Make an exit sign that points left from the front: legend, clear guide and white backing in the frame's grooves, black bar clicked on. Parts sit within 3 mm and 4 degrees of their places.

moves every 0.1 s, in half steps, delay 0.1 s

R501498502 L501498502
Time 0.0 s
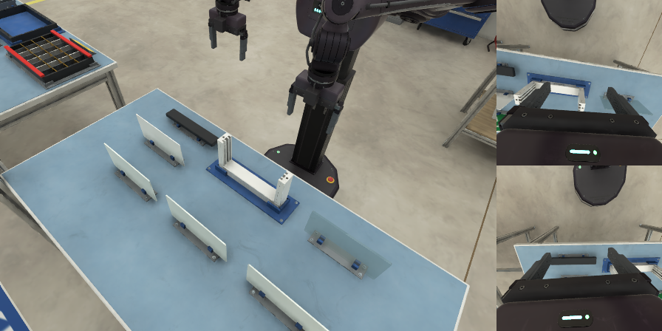C552 R491628471500600500581500442110e478534541 L550632393500600500581500442110e622546399

hold
Re502504496 Le497506503
R504498502e504510499 L504498502e498510504
R504496502e507514502 Le500514506
Re508518503 Le498516507
Re508522503 Le498518507
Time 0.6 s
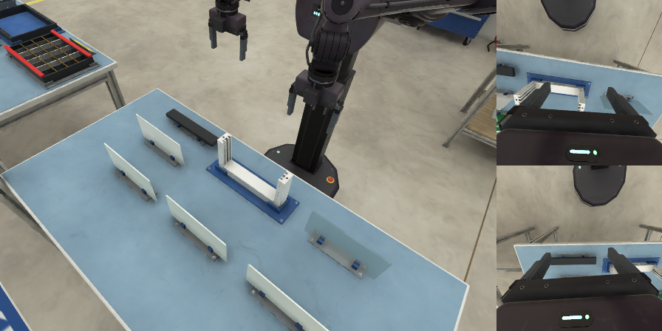C552 R491628471500600500581500442110e479537543 L550632393500600500581500442110e623549400

Re510524502 Le497522508
Re513526502 Le497524508
Re513526502 Le496524511
Re513526502 Le495522510
Re511524501 Le495522510
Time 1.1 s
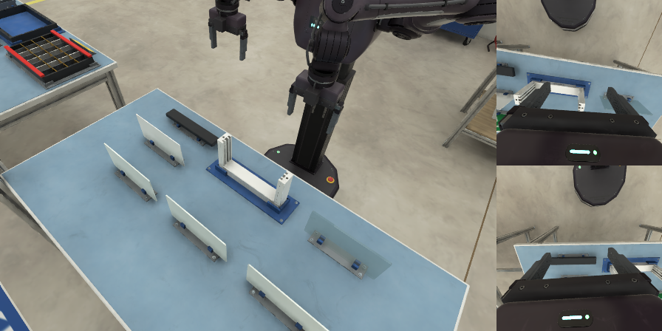C552 R491628471500600500581500442110e482544545 L550632393500600500581500442110e623555403

R501500502e511522498 Le495520510
Re510518497 Le494514511
Re507514496 Le494508511
L501500502
Re503506495 Le495504504
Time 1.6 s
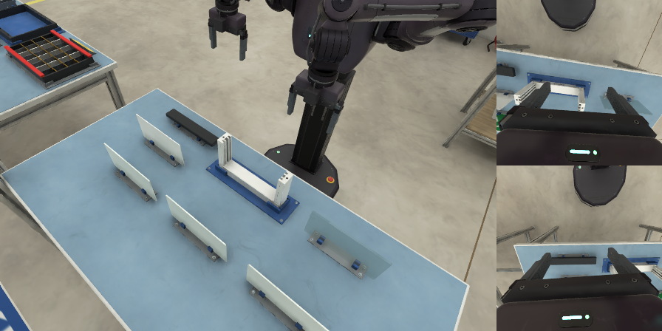C552 R491628471500600500581500442110e485549546 L550632393500600500581500442110e623558405

hold
L503500500
hold
hold
B501501500
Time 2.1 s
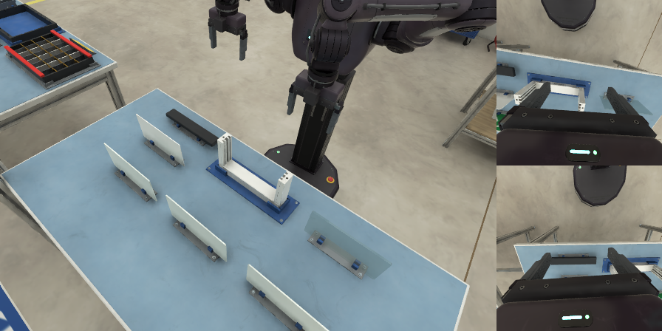C552 R491628471500600500581500442110e485550546 L550632393500600500581500442110e623558406

B506504502
B515508505
B523513508
R502502490 B531517511
B537521513
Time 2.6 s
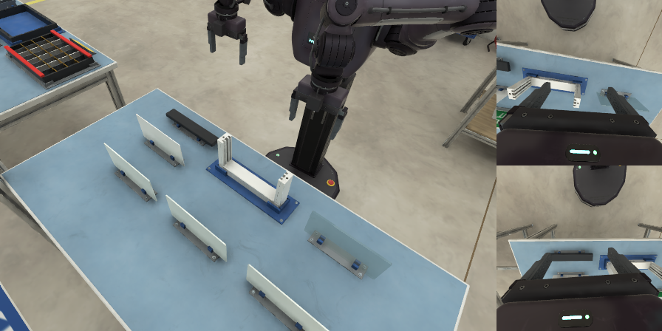C552 R490628458500600500583500444110e483550532 L551632382500600500583500444110e624559396

B541524514
B544526515
B546527516
B545527516
B543525515
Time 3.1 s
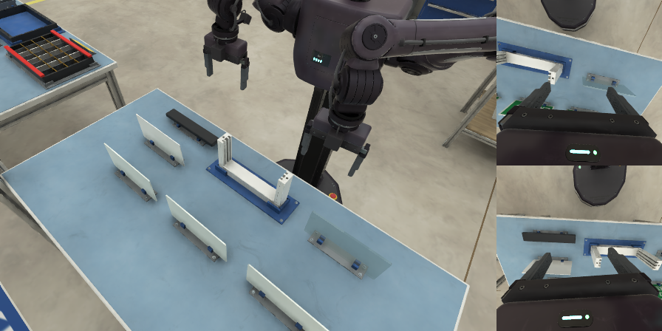C552 R492628423500600500586500449110e480550498 L557632351500600500586500449110e629558369

B541523514
B536521512
B530518510
B523513508
B515508506
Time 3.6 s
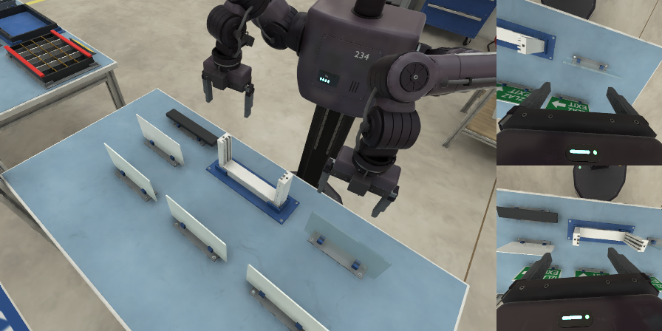C552 R495628397500600500588500453110e479550472 L563633327500600500588500453110e634558350

B506504503
hold
hold
hold
hold
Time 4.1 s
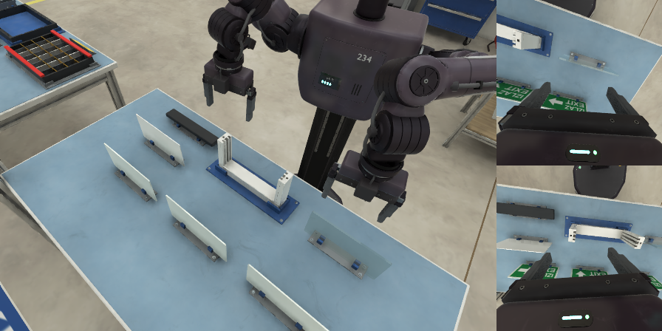C552 R495628396500600500588500453110e479550469 L564632327500600500588500453110e635558348

hold
hold
hold
hold
hold
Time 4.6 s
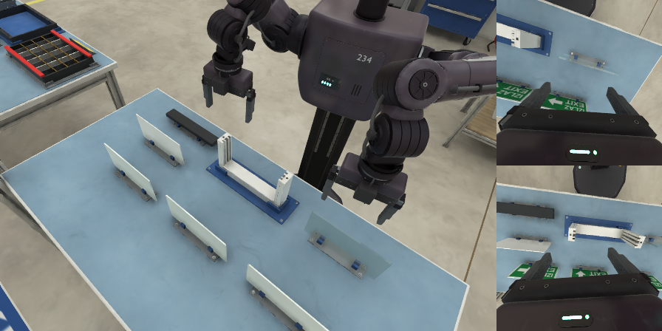C552 R495628395500600500588500453110e479550469 L564632326500600500588500453110e635558348

R482506500500492500460 L506506500500510500460e498494504
R459516496500482500460 L509514498500524500460e501486510
R437524491500470500460 L511520498500538500460e502480514
R420528490500460500500 L514524498500546500500e503484513
R411532492498452501500 L514526498500550500460e507496505
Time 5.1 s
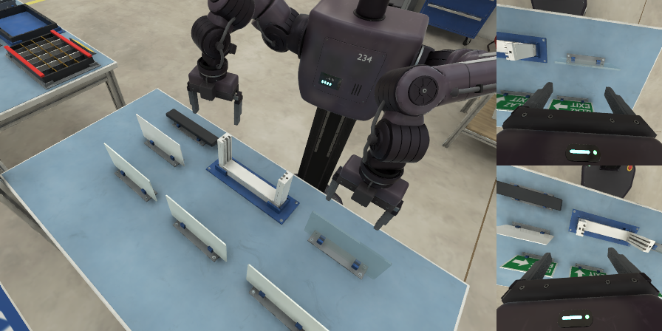C552 R481633393501600500596499473097e477552468 L566637325500600500573500432087e636555351

R408532492498448501460 L516526500500552500460e506504498
R411530489500448503460 L516524497500554500460e506502498
R414530489500448503460 L516522497500554500472e506508495
R416530491498448501460 L514522498498552501500
R416530491498448501468e489514462 L516524500500552500500
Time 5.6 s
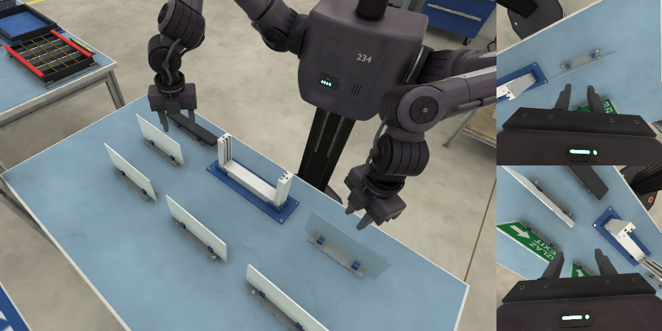C552 R456642390501600500597499523046e475553462 L569644324500600500530500405030e639556350

R416530491500446503500e485520458 L514522498500554500500
R413532491500446503500e484528453 L514522498500554500500
R409534489498448501500e484532448 L514522498500554500500e506516489
R410534488498452501500e483536443 L516522497500554500500e508520485
R416534488498458501500e486540441 L516524497500552500500e505518488
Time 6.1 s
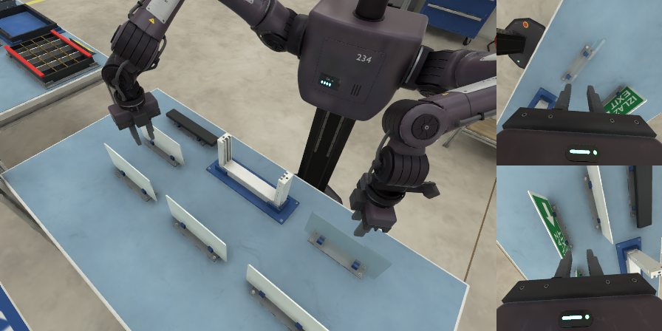C552 R431652387500600500575500566028e471561450 L573650324500600500478500402030e641558349

R423534490498468501500e492540438 L516526497500552500500e506516489
R439528494498482501500e494536447 L517526498500550500500e508524485
R459522496 L517524498500544500500e508522485
R479516497 L516522500500532500500
R492510499 L514518498498520501500
